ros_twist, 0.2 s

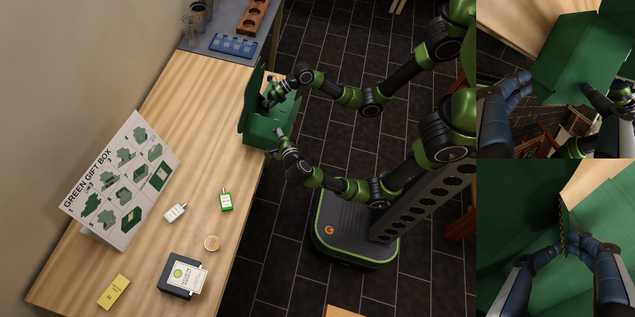R 649 -63 916, 41 0 -91, -54 -80 -24, 0, tips 0 8 139, 12 24 146, -12 25 147. L 547 144 961, 37 -59 -72, 39 -60 70, 75, tips 0 47 146, 12 -45 147, -12 -45 146. Base. Camera 492 935 2089, 14 -51 -85, -95 -30 3

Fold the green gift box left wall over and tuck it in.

right_twist: {linear: {x: 0.000, y: 0.000, z: 0.000}, angular: {x: 0.00, y: 0.00, z: 0.00}}
right_gripper: {position: 0.000}
right_thumb: {thumb_x: 0.000, thumb_y: 0.000, thumb_z: 0.000}
right_index: {index_x: 0.000, index_y: 0.000, index_z: 0.000}
right_middle: {middle_x: 0.000, middle_y: 0.000, middle_z: 0.000}
left_twist: {linear: {x: -0.025, y: -0.071, z: -0.036}, angular: {x: 0.19, y: 0.17, z: 0.47}}
left_gripper: {position: 0.076}
left_thumb: {thumb_x: 0.000, thumb_y: 0.000, thumb_z: 0.000}
left_index: {index_x: 0.000, index_y: 0.000, index_z: 0.000}
left_middle: {middle_x: 0.000, middle_y: 0.000, middle_z: 0.000}
cmd_vel: {linear: {x: 0.000, y: 0.000}, angular: {z: 0.00}}
